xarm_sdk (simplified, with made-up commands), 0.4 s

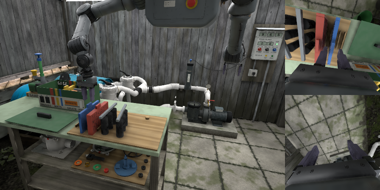R 582 -279 1080, 0 0 -100, 0 100 0, 94. L -220 432 1018, 0 0 -100, -18 98 0, 34. Base. Camera -906 -223 1373, 85 40 -35, 43 -90 2
right.set_servo_cartesian([582.4, -278.9, 1080.4, 180.0, 0.0, 180.0])
right.set_gripper_position(850)
left.set_servo_cartesian([-220.3, 431.6, 1018.0, 179.8, -0.1, -169.7])
left.set_gripper_position(310)
base.move(0.0, 0.0, 0.0)

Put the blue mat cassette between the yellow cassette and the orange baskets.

right.set_servo_cartesian([582.3, -279.0, 1080.4, 180.0, 0.0, 180.0])
left.set_servo_cartesian([-220.3, 431.3, 1000.8, 179.9, -0.1, -169.7])
left.set_gripper_position(65)
base.move(0.0, -0.1, 0.0)
